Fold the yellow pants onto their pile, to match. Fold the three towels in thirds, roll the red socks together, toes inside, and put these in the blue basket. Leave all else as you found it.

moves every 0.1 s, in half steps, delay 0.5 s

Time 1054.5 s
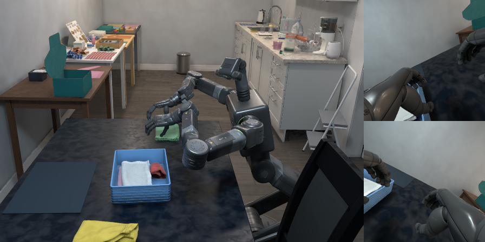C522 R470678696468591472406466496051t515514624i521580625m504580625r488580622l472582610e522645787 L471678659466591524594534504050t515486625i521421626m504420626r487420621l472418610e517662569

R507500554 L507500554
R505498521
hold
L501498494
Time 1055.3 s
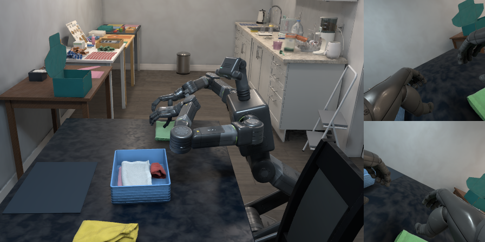C522 R473678724464589473407462499051t515514624i521580625m504580625r488580622l472582610e551652807 L474678687463590524593537502052t515486625i521420626m504420626r487419621l472418610e503661599

hold
hold
hold
B500499500
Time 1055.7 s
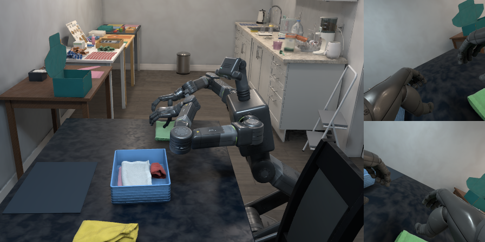C522 R473678724464589473407462499051t515514624i521580625m504580625r488580622l472582610e551652807 L474678687463590525593537502052t515486625i521420626m504420626r487419621l472418610e503661599

B496494500
B489484500
B481471500
B474460500
B468452500
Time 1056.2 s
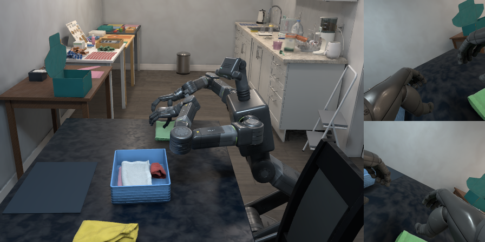C522 R473678724464589473407462499051t515514624i521580625m504580625r488580622l472582610e551652807 L473679687463590525593537502052t515486625i521420626m504420626r487419621l472418610e503661598

B465448500
B465446500
B467449500
B470454500
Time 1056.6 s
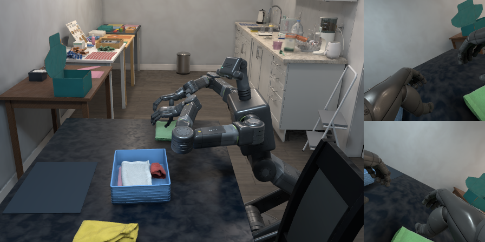C522 R476678729464590474407463498051t515514624i521580625m504580625r488580622l472582610e555652813 L477679691464590525593537502052t515486625i521420626m504420626r487419621l472418610e506661604

B475463500
B482473500
B490485500
hold
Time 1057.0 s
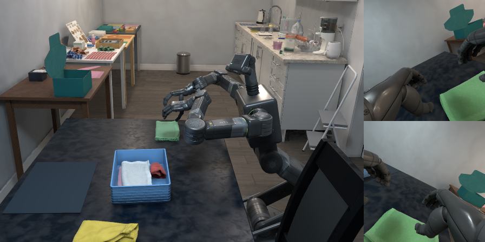C522 R490678751464589473407462499051t515514624i521580625m504580625r488580622l472582610e568652834 L491678714463590525593538501052t515486625i521420626m504420626r487419621l472418610e520661625

hold
hold
hold
hold
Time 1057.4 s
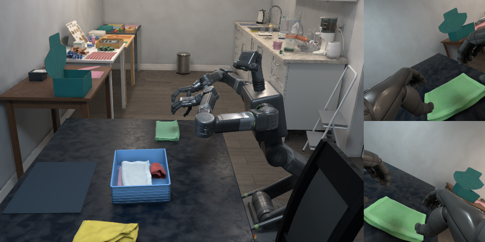C522 R501678768464589473407462499051t515514624i521580625m504580625r488580622l472582610e578652850 L501678731463590524593538501052t515486625i521420626m504420626r487419621l472418610e531661641

hold
hold
hold
hold
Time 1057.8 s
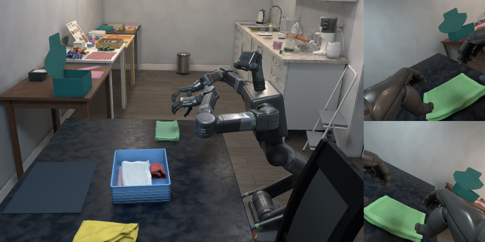C522 R501679768464590473407463498051t515514624i521580625m504580625r488580622l472582610e578652851 L501679731464590525593537502052t515486625i521420626m504420626r487419621l472418610e531661642

hold
R496524497t500499500i500501500m500501500r500501500l500501500 L498524498t500501500i500499500r500499500l500499500
R490552496500498500500t500498500i500502500r500502500l500502500 L495552495500498500500m500499500l500498500
R487572496500496500500m500501500 L491572492500496500500
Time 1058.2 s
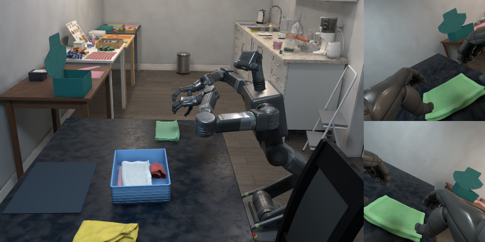C522 R501678769464589473407462499051t515514624i521580625m504580625r488580622l472582610e579652852 L502678732463590525593537502052t515486625i521420626m504420626r487419621l472418610e531661643

R487570496m500501500 L491570492t500502500i500499500r500499500e506538491
R488568496500498500500m500501500r500501500 L491568492502498502500m500499500e508536489
R491564494502496500500 L493564493e508536491
R493554495 L497552495502498500500e507532495
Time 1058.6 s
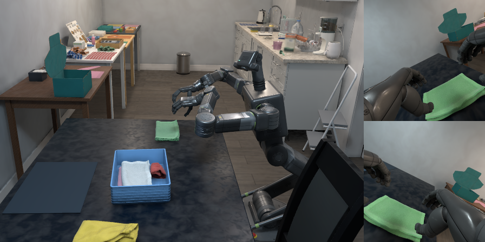C522 R501680769464589473407462499051t515514624i521580625m504580625r488580622l472582610e579653852 L502680732463590525593538502052t515486625i521420626m504420626r487419621l472417610e531662643

R496540497500500498500 L498540498500498498500
R500530498 L500532498501500496500
R502532500500500498500 L502532498
R502534498500500498500 L501532496501500496500
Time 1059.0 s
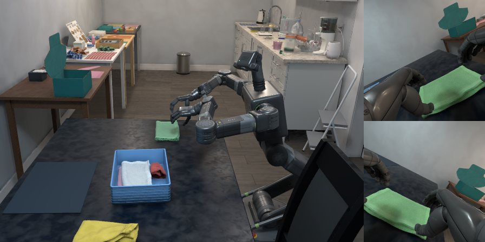C522 R498694768465589472407463497054t515512624i521581625m504581625r487582622l472584610e577658851 L499695731462590524592538503055t515488625i521419626m504419626r487418621l472416610e532670641

R500530498501500496500t500501500r500498500l500499500 L500530498501500496500t501498500i500502500m500502500r500502500l501502500
R498520498500500490500t500505500i500497500m500499500l500498500 L498522500500500490500t501495500
R496512497501500482500t500503500i500498500m500498500l500500499e483486493 L496512499501500484500t500498500m500502500l500501500e500496500
R494506499502500478500t500504500m500499500r500497500l500497499 L494506499502500478500t500497500i500502500r500503500l500503500e498490500
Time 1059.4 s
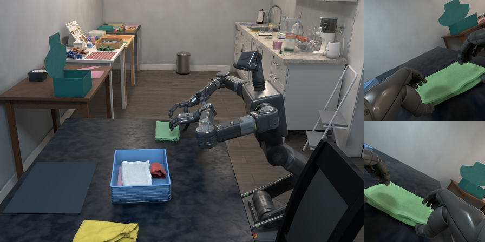C522 R497704768466590472407463496054t515512624i521581625m504582625r487582622l472584610e575661851 L499704730463590524593537504055t514489625i521419626m504418625r487418621l472416610e534675640

R494504499501500480500t500510499i499495500m500496500r500494500l500495500 L492504497501500480500t500490498i500506499m500504499r500505500l500506500
R494502499t500504500i500495500m500495500r500495500l500496500 L494502497t500496500i500505500m500505500l500503500
R494498497500500500500t500503500i500495500m500495500r500495500l500494500 L496500497500500500500t500494499i500504499m500503499r500506500l500506500
R498498498501500504500t500501500i500495500m500495500r500495500 L498500498t500501500i500501500m500501500r500502500l500500499
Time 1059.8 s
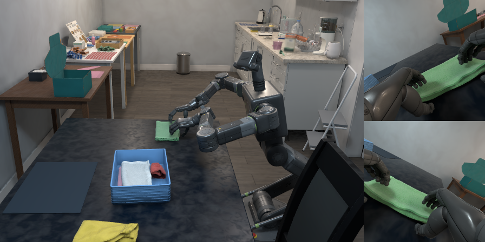C522 R497711768469591472406467495053t515513624i521581625m504582625r487581622l472583610e574663850 L498711730467591524594533504053t515487625i521420626m504419626r487419621l473417610e535679640

R498500498501500506500t500503500i500495500m500495500r500495500l500494500 L498500498501500506500t500497500i500505500m500505500r500505500l500503500
R496498499499500506500i500495500m500495500r500495500 L496498499501500508500m500504501r500505500l500504500
R496500499499500508500t500503500i500495500m500495500r500495500l500494500 L496500499499500508500m500504500l500505500
R498500500500500510500t500503500i500496500m500495500r500495500 L498500500498500510500t500497500i500505500m500505500r500505500l500504500
